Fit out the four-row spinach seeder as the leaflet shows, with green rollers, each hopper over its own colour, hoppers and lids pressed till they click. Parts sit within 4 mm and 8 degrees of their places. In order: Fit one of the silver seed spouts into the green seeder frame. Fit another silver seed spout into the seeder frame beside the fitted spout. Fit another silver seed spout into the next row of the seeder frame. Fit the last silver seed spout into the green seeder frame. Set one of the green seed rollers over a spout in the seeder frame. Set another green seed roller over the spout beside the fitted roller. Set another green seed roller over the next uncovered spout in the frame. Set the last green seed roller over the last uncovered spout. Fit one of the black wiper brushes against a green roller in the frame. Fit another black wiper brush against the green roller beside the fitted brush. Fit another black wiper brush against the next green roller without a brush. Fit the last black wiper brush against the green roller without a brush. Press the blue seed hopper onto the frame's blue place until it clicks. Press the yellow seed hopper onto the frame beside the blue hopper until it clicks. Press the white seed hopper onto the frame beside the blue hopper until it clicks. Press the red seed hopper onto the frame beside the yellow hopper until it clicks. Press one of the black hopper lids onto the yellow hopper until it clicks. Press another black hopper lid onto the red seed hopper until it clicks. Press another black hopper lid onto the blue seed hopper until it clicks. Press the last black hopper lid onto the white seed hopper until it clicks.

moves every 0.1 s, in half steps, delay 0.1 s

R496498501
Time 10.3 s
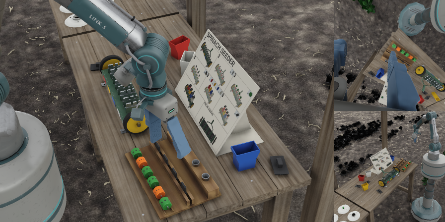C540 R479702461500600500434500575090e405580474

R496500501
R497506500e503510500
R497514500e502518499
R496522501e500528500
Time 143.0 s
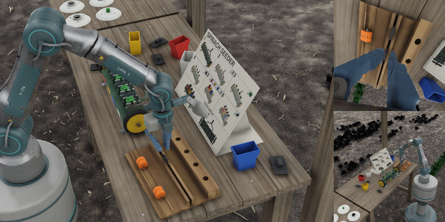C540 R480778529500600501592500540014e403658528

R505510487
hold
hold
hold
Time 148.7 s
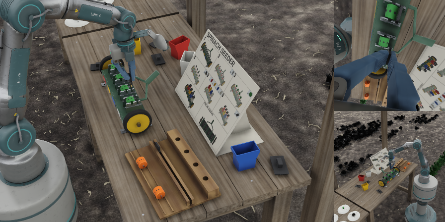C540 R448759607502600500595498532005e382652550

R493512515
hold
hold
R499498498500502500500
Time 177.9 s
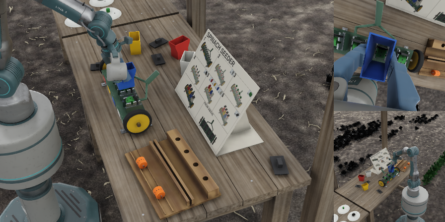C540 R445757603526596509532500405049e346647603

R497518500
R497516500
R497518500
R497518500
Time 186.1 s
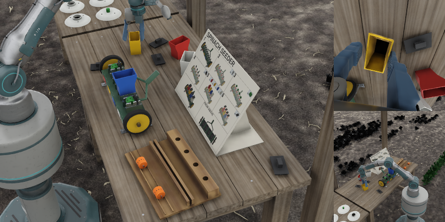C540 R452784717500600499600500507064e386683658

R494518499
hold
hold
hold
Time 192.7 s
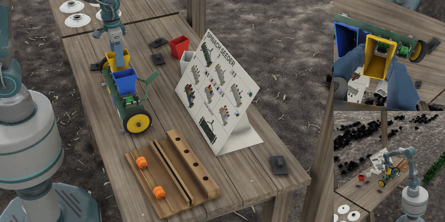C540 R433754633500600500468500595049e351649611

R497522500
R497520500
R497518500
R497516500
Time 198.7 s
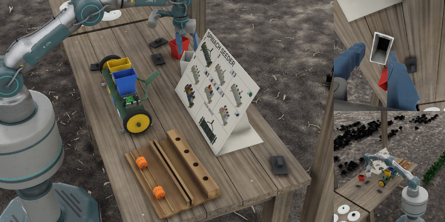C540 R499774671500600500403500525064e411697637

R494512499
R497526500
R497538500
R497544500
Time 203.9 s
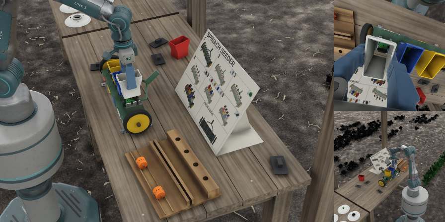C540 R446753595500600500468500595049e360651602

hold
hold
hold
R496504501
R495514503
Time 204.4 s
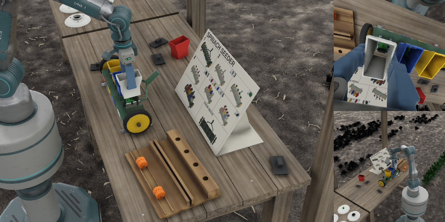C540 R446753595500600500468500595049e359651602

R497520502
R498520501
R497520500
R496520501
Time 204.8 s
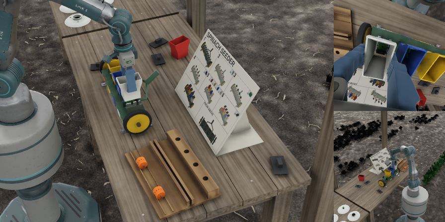C540 R446757595500600500468500595049e361651602

R497520500
R497518500
R497518500
R497516500
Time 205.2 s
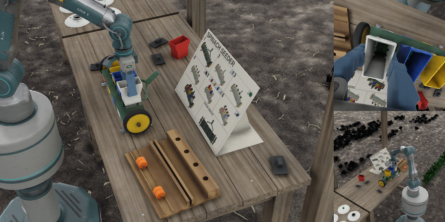C540 R446762595500600500468500595049e363652602

R497516500
R497518500
R497524500
R497528500
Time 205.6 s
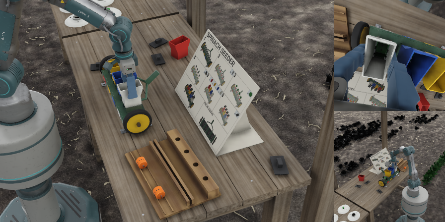C540 R446764595500600499468501595049e364652602

R497530500
hold
hold
R496512501
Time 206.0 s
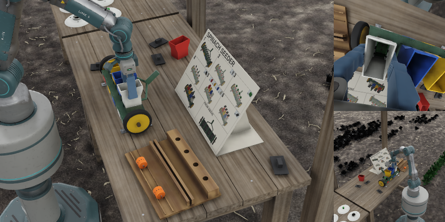C540 R446764595500600500468500595049e365652602

R497498500
R497494500
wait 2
R497498500
R497500500
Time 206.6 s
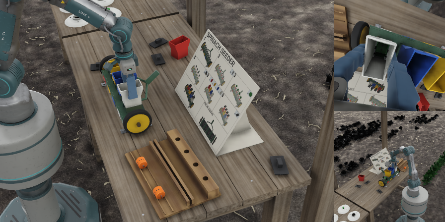C540 R446764595500600500468500595049e364652602

hold
R497502500
hold
hold
R497502500500500500510
R497502500500500500507
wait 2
R497502500
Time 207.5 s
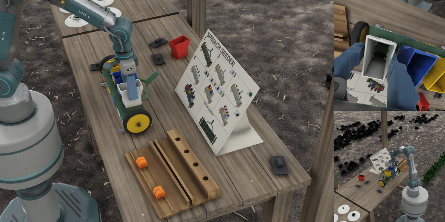C540 R446764595500600500468500595057e364652602

hold
hold
hold
hold
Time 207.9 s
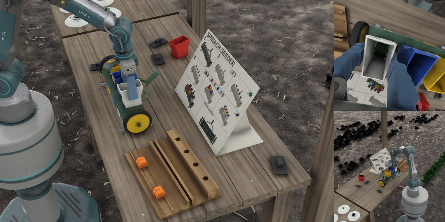C540 R446764595500600500468500595056e364652602

hold
R497492502
R495484503
R495466503
R497448502
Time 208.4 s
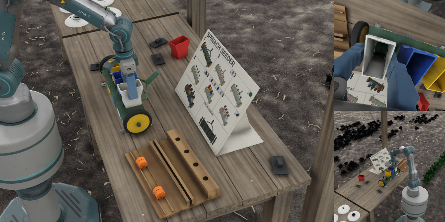C540 R446763596500600500468500595056e363652602

R496432501
R499426506
R511438536502496499500
R526460570502492496500
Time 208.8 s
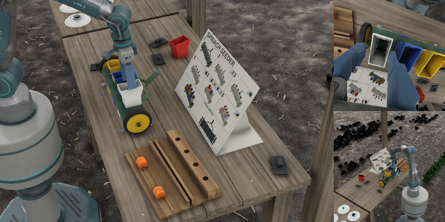C540 R446750596500600500468500595056e358650602

R536486592502492496500
R537504596502492496500
R538516598502492496500
R536522598503492493500
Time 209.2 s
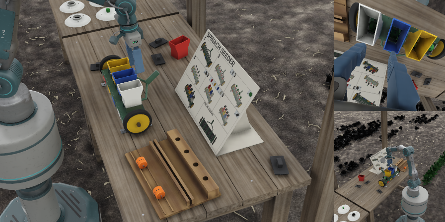C540 R453746613503600501463500593056e362652607

R537524599503492493500
R536522598504492495500
R538524598504492495500
R538524598505492494500
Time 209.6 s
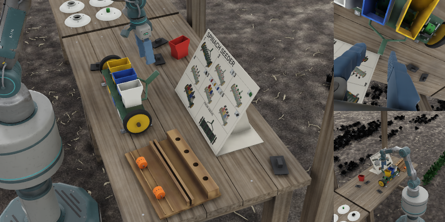C540 R462751634506600502457501590056e371655614

R538524598505490494500
R537522596504490495500
R537522596504492495500
R537522599505492494500
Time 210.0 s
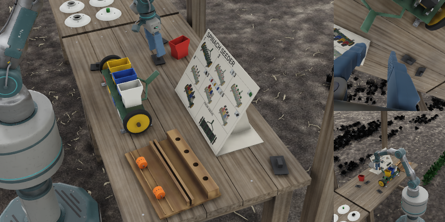C540 R471756655509600504451500587056e380662623

R538524598505492494500
R537524596504492495500
R537524596504492495500
R538522598505492494500
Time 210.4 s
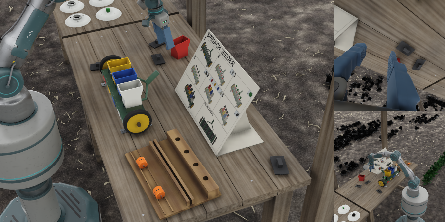C540 R480762676511599507446500584056e389671633

R538522598505492494500
R537522596504492495500
R534526589504492495500
R529528578504492495500
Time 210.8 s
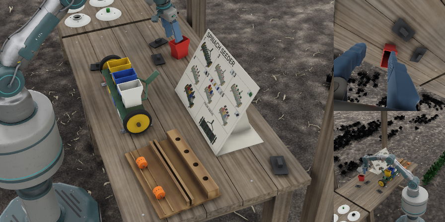C540 R488767697514599510442500581056e398685644

R521524556504494495500
R513518535
R505508514503498498500
hold
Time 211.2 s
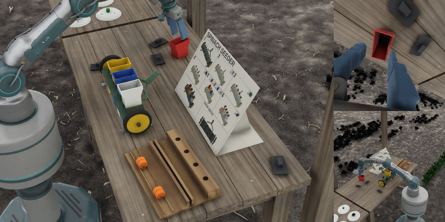C540 R494773710516598512438500579056e403697652

hold
hold
hold
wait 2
R495510496500502500508
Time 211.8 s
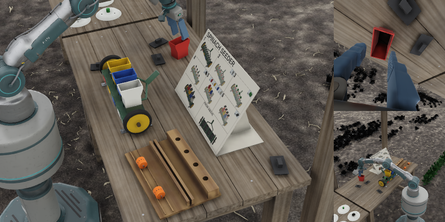C540 R494773710516598513438500578056e403697652

R492522496
R495534496
R496540498
R496546498
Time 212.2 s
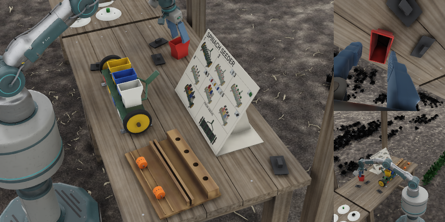C540 R494777710516598513438500579064e403697652

R499542498
R500530497
R499516496
R499504496
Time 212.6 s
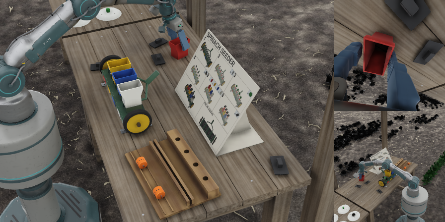C540 R494787709516598513438500579064e405700653

hold
R497498500
hold
R497498500500500500460
R497498500500500500460
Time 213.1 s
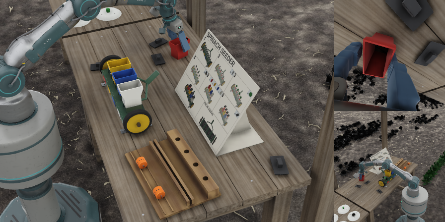C540 R494788709516598513438500579064e405700652

R497496500500500500460
R497496500
R497496500500500500460
R497498500500500500490
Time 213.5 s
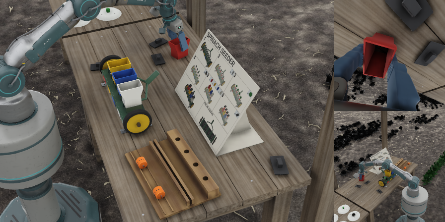C540 R494788709516598513438500579050e405700653

R497496500500500500490
R497496500499500498490
hold
hold
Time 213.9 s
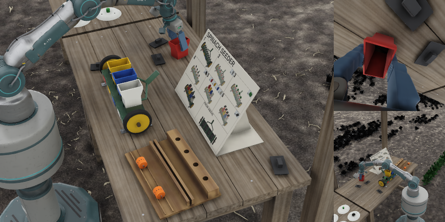C540 R494788709516598512438500579049e405700653

hold
R498498497
hold
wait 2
R497484500
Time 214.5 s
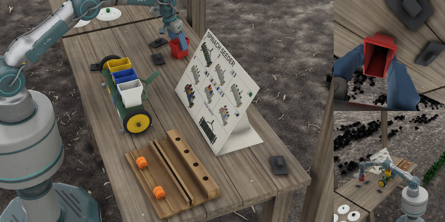C540 R494788709516598512438500579049e405700653

R497470500
R497448500
R492432496
R471432477500504500500
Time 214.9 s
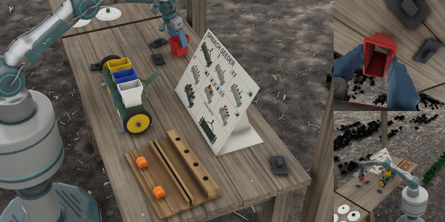C540 R494783709516598512438500579049e404698652

R447446454500508500500
R430454440500510500500
R423458434500510500500
R422462433500512503500
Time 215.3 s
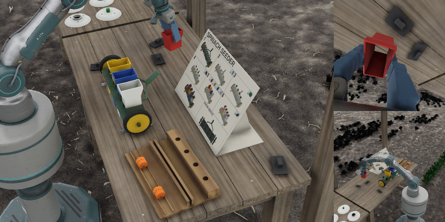C540 R485771701518598512442500582049e395682645

R422464433500512503500
R422466433498512501500
R421466434498510501500
R421466434498510501500
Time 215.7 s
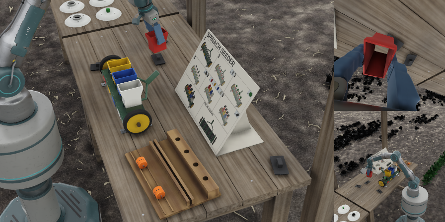C540 R468764687519598511449500586049e380665635

R422464433498512501500
R421464431498512501500
R422464433498512501500
R422466433498510501500
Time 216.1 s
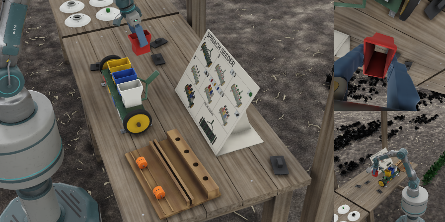C540 R451757673520598510457500590049e363654624

R422468433500510503500
R426476435500512503500
R434486442498512501500
R451500459
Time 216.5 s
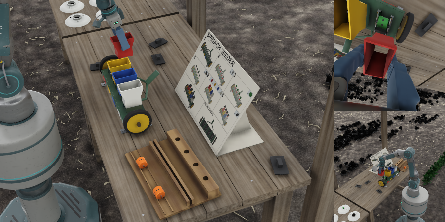C540 R435751659520598508464499593049e346648613

R470508475498504501500
R487508489
hold
hold
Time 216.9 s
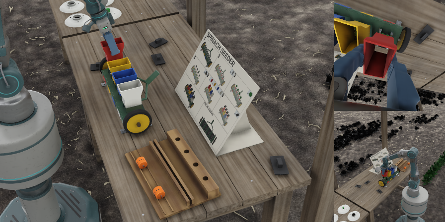C540 R428752652520598507468500595049e339647610

hold
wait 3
R499508498
R499518498
R499524498
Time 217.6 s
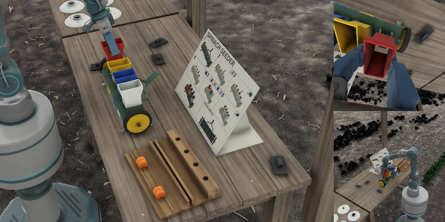C540 R428753652520598507468500595049e340647610

R499522498
R499522498
R497522500
R497518500
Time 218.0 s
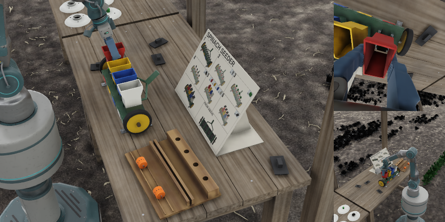C540 R428758652520598507468500595049e342647611

R497516500
R499516498
R499518498
R497518500
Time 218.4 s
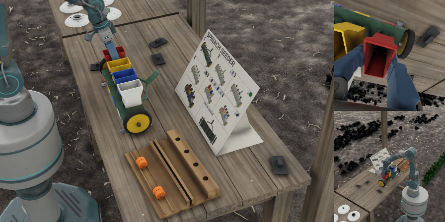C540 R428763652520598507468500595049e345648612

R497518500
R497524500
R497530500
hold
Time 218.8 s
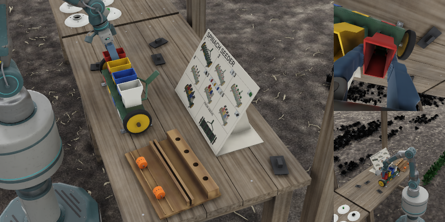C540 R428764652519598507468499595049e346648613

hold
R497514500
R497498500500500500500
R497494500
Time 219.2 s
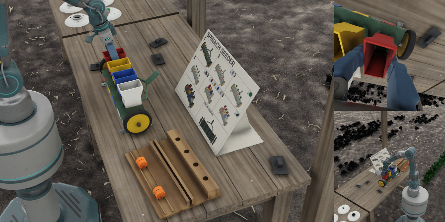C540 R428764652520598507468499595049e346648613

hold
hold
R497496500
R497500500
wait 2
R497502500500500500510
R497502500500500500507
hold
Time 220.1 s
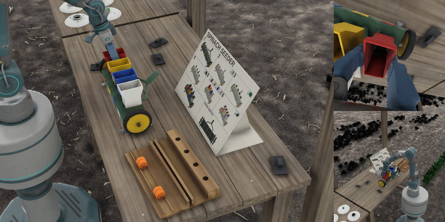C540 R428764652520598507468499595049e345648613

hold
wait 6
R498496497
hold
hold
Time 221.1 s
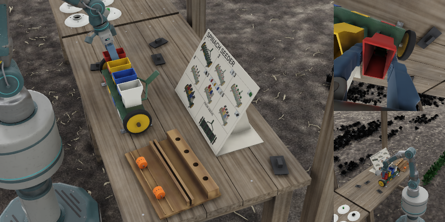C540 R428765652520598507468500595056e346648613

R497492500
R497482502
R497464502
R498450501
R497434500
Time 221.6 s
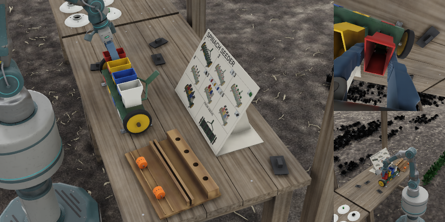C540 R428761653520598507468499595056e344647612

R502426503
R523442525500500503500
R547470552497502507500
R561504567497502510500
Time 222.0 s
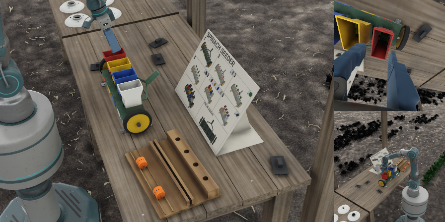C540 R430747655519598507468499595056e340647610

R562528569497502507500
R558542567497502507500
R557548565497502507500
R555554564499502506500
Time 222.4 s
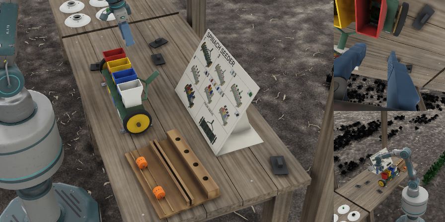C540 R443752669513599504470500595056e359652622

R554558562499502506500
R552560559499502506500
R552562559499504506500
R550564555499504506500
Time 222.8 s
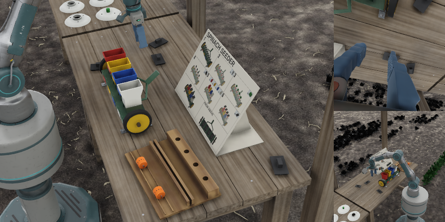C540 R456764682507600502471500596056e376663635

R548566554499502506500
R543564550499502506500
R540556545499502506500
R529540533
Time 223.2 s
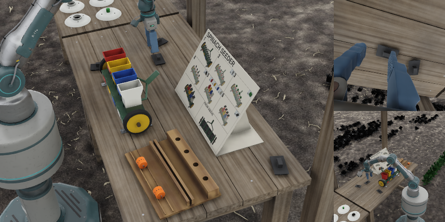C540 R466779694502600500474500596056e391679646

R517526520
R506510508502500499500
hold
hold
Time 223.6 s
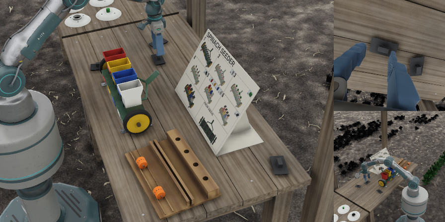C540 R471785699500600500474500597056e396687650

hold
hold
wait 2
R494510499500500500488
R493526497
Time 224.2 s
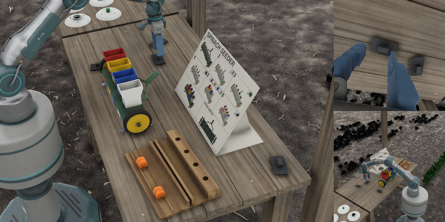C540 R471785699500600500474500597056e396687650

R493536497
R496536498
R499528496
R500518493
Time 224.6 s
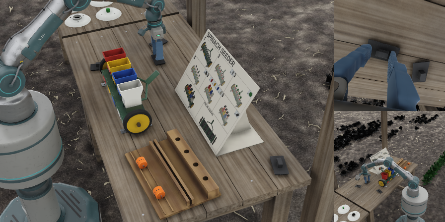C540 R470793699500600500474500597044e398689651

hold
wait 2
R497498500
R497498500500500500460
R497498500500500500460
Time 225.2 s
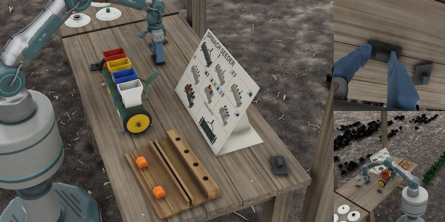C540 R471795698500600500474500597044e398690651

R497498500500500500460
R497498500500500500469
hold
hold
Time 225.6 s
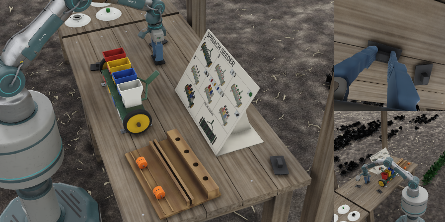C540 R471795698500600500474500597030e398690651

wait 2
R499486498
R499470498
R499448498
R496434498500498500500
